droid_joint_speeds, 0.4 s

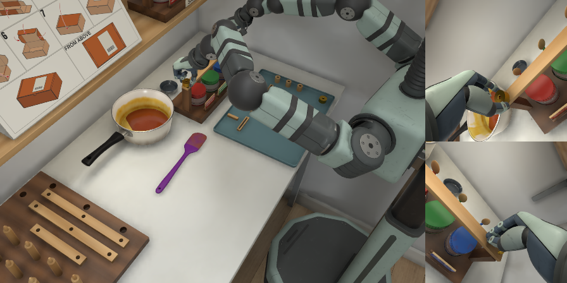R joints 127 -17 -1 60 -7 -28 12, 683 -37 147, 1 -1 -100, 98 18 1, 0, tips 13 37 104, 20 41 105, 6 40 104, -8 36 47. L joints 117 28 68 75 68 7 -32, 638 207 149, 0 1 -100, -98 -19 0, 13, tips 12 -21 105, 13 -55 106, 6 -37 59, -8 -35 52. Torso joints 696. Base. Camera -48 888 971, 42 -50 -76, -74 -67 3

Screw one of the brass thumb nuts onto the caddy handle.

[0.00, 0.00, 0.00, 0.00, 0.00, 0.00, 0.00, 1.00, 0.000, 0.000, 0.000, 0.000, 0.000, 0.000, 0.000, 0.000, 0.000, 0.000, 0.000, 0.000, 0.00, 0.00, 0.00, 0.00, 0.00, 0.00, 0.00, 1.00, -0.011, -0.010, 0.000, 0.013, 0.005, -0.002, 0.000, 0.000, 0.000, 0.000, 0.000, 0.000, 0.000, 0.000, 0.000, 0.000]
